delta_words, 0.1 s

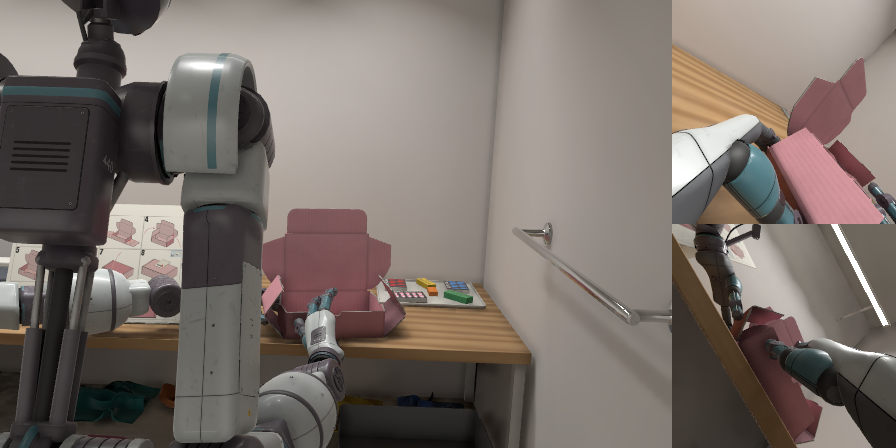R 21 509 1426, 39 38 84, -26 -83 49, 28, tips 89 108 107, 43 152 141, 7 162 149. L -141 490 1546, 93 31 -20, -21 0 -98, 114, tips 21 10 153, 30 -125 155, 6 -125 155. Base. Camera 1329, 1 17 98, 100 -3 0

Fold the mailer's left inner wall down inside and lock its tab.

R down 1 away 3 tipaway 0 open 1t501499500i500501500m500499500 L right 8 near 6 ccw 6 close 1t500500500i500502500m500500500
